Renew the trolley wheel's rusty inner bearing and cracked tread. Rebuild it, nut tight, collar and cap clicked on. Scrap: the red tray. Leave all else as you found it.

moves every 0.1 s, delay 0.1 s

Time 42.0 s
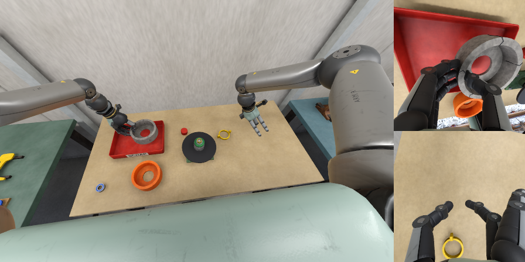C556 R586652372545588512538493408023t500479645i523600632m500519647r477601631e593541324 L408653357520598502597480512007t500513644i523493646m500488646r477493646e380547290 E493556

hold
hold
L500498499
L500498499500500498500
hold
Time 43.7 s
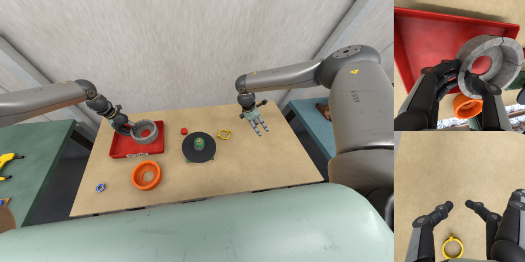C556 R586652372545588512538493408023t500479645i523600632m500519647r477601631e593541324 L408655358521598502597479512007t500513644i523493646m500488646r477493646e380548290 E493556

L501526499
L501523499
L501516499
L501509499
L500506498
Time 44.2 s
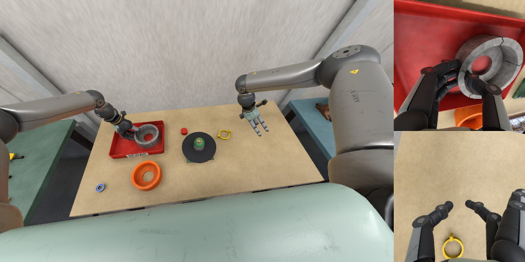C556 R586652372545588512538493408023t500479645i523600632m500519647r477601631e593541324 L408667358521598502597479512007t500513644i523493646m500488646r477493646e384555292 E493556

L500502498
hold
hold
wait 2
R498494498500503500500t500497500m500504499 L501499499500500500500t500481490i500510495m500511496r500510495
R493488496499507501500t500493500m500507499 Lt500499500i500501500m500501500r500501500
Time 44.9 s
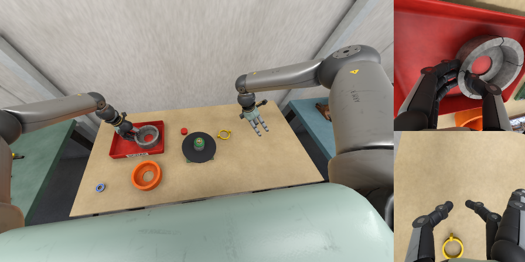C556 R586652372546588512537493407023t500478645i523600632m500519647r477601631e593540324 L408669358521598502597479512007t500513644i523493646m500488646r477493646e384556293 E493556

R482484491499519504500m500507500 Lt500501500i500499500m500499500r500499500
R470484486500531506500e479497507
R462486481501540507500e470490509 Lt500500499i500499500m500499500r500499500e503499503
R457488480502546507500e472488507 Lt500500499i500499500m500499500r500499500
R456490479503548508500e482491504 Lt500504499i500495500m500495500r500495500
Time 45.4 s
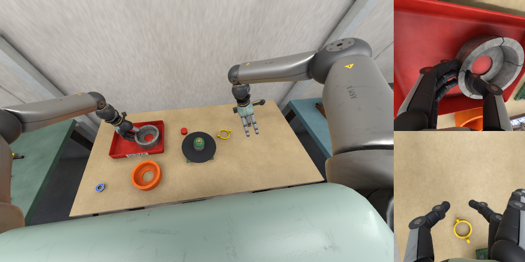C556 R574645367539592493495495400037t500472645i523600632m500526647r477601631e585537327 L408669358521598502597479512012t500516645i523492646m500487646r477491646e384555293 E493556

R457492478504548508500e498496500 L500498498t500509500i500488500m500492500r500488500
R457493477506548507500e506498498 L501494498t500510500
R457493476507548506500e513499496 L502490498t500506500i500492500
R457493476507548505500e518503495 L501483498t500501500
R456493476507549504500 L500477499t500498500i500498500
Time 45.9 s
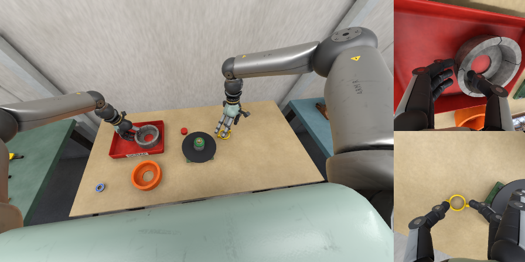C556 R549641355513597478419498442037t500472645i523600632m500527647r477601631e586533326 L408667358521598502597479512028t500525645i523480646m500479647r477480646e384554293 E493556

R455493476508549502500 L500473499
R456493477508547500500 L500475498
R457492477508546499500e492508503 L500481499
R457492477507546498500e480502507 L500488499
R458493479506544497500e466489509 L500493499
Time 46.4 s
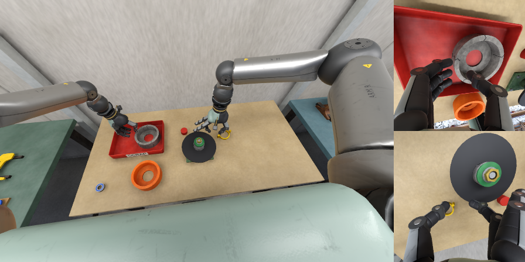C556 R521636342496600492407499536037t500472645i523600632m500527647r477601631e587537326 L408653358521598503597479512027t500523645i523479647m500479647r477479646e380546291 E493556

R463494481505539496500e458481509
R474496485503529497500e467490506
R483496491502519498500e479497504
R494499495501509499500
hold
